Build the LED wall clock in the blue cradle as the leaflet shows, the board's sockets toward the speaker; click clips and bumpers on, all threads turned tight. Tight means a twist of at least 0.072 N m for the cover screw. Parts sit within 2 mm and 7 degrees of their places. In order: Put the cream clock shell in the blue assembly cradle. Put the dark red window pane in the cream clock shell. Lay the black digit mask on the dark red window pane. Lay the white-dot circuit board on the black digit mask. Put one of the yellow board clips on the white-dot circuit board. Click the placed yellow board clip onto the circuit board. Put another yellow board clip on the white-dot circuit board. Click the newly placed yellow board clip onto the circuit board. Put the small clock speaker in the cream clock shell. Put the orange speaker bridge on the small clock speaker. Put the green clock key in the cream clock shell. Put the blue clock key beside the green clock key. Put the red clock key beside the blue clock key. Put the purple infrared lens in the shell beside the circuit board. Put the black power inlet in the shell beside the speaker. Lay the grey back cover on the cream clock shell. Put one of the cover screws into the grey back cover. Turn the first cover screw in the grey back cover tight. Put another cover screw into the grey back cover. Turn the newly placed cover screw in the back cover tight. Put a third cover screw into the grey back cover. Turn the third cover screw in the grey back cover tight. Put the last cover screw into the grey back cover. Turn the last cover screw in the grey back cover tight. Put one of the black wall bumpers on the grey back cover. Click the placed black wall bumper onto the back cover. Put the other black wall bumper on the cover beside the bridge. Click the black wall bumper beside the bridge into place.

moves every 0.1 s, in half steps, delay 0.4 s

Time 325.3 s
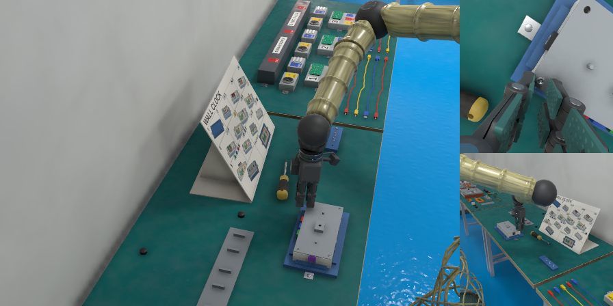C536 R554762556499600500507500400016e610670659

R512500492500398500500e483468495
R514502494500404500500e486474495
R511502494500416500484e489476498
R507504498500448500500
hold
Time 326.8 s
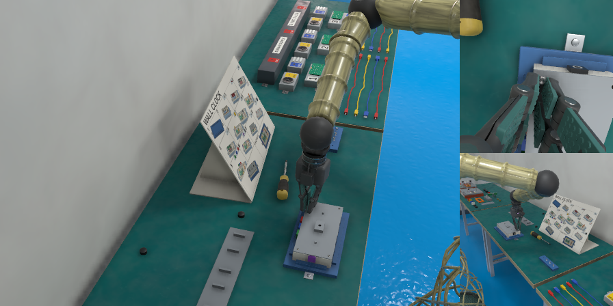C536 R556762553500600498584499446007e603662656

R501502514501606501500e526534507
R504502514500606500500e526532507
R506502514500606500500e526530507
R508502512500606500500e526528507
R510502509501606501500e527532506
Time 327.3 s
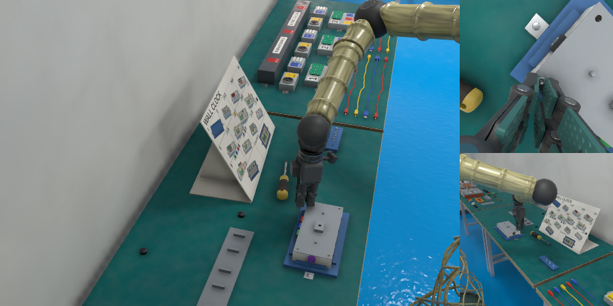C536 R554762557499600500503500400008e609670659

R512502508501604501500e527534503
R514502505500604500500e526534501
R516502503500604500500e524534500
R514502502501600499500e523534499
R513504501501588499500e520532496
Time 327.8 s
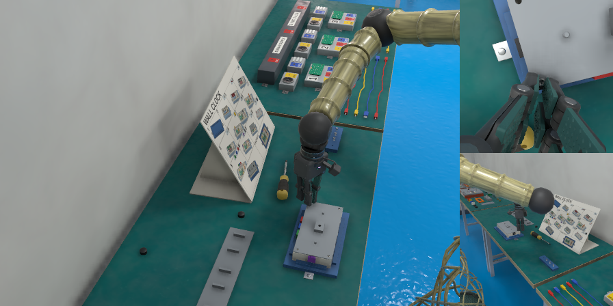C536 R556762560499600502419500442008e616677660

R508502500500554500500
hold
hold
hold
hold
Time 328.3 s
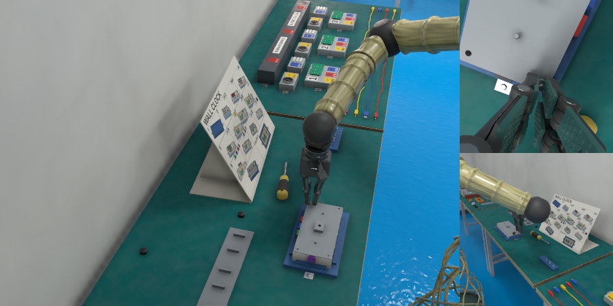C536 R559762561501600502402501519008e623686661

R500498500501502499510
R500498500501502499508
hold
hold
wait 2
R499488499
